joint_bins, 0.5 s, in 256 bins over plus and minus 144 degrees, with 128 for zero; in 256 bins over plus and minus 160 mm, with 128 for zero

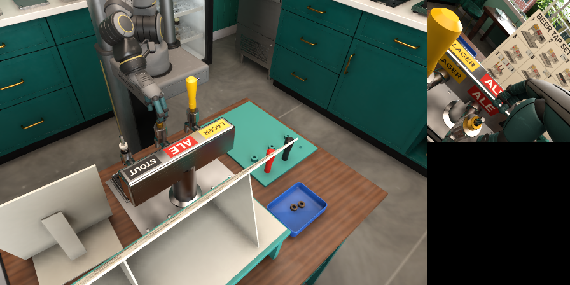R joints 41 1 2 119 40 36 -66, 418 -191 261, 0 0 -100, 100 -1 0, 44, tips 13 11 105, 20 68 105, 5 67 105. Torso joints 553. Base. Camera 968 -458 747, -54 46 -71, 63 77 2

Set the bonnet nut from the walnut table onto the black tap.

134 136 122 119 130 132 123 147 128 128 128 128 128 128 128 128 128 128 128 128 128
